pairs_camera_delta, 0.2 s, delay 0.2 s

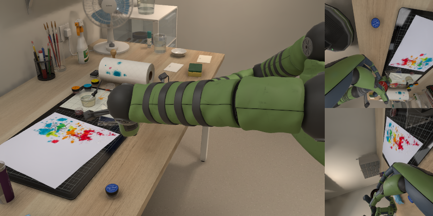R -117 -11 932, -42 -2 -91, -83 41 38, 20, tips 16 14 146, 15 62 143, 6 35 70. L -117 -3 907, -25 -40 88, -26 -85 -46, 32, tips 16 -7 146, 15 -73 144, 6 -34 80. Camera 646, 1 -87 -50

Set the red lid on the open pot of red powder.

R: grip=-15 thumb thumb_x=-1 thumb_y=+3 thumb_z=+0 index index_x=+0 index_y=-4 index_z=-1 middle middle_x=+0 middle_y=-1 middle_z=+1 | L: position x=-1 y=-3 z=+7 rotation rx=-0.1 ry=-0.2 rz=+0.2 grip=-9 thumb thumb_x=-1 thumb_y=-5 thumb_z=+0 index index_x=+0 index_y=+4 index_z=+0 middle middle_x=+0 middle_y=+1 middle_z=+1
